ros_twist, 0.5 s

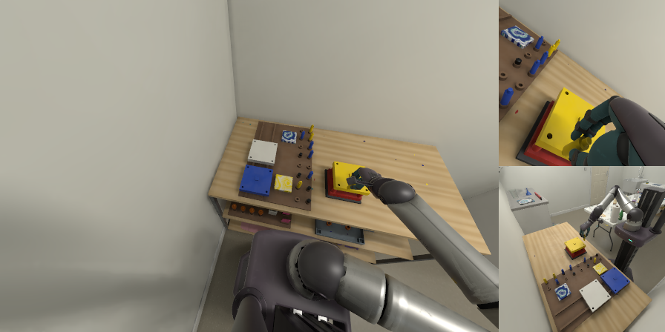R 415 -193 174, 10 -1 -100, 99 -11 10, 10, tips 15 34 124, 24 57 125, 6 59 126, -10 42 56, -22 41 51. Base. Camera 9 167 800, 54 12 -83, 21 -98 0

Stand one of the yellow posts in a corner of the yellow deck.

twist: {linear: {x: 0.036, y: -0.146, z: -0.029}, angular: {x: 0.01, y: 0.00, z: -0.33}}
gripper: {position: 0.000}
thumb: {thumb_x: 0.000, thumb_y: 0.000, thumb_z: 0.000}
index: {index_x: 0.000, index_y: 0.000, index_z: 0.000}
middle: {middle_x: 0.000, middle_y: 0.000, middle_z: 0.000}
ring: {ring_x: 0.000, ring_y: 0.000, ring_z: 0.000}
little: {little_x: 0.000, little_y: 0.000, little_z: 0.000}
cmd_vel: {linear: {x: 0.000, y: 0.000}, angular: {z: 0.000}}
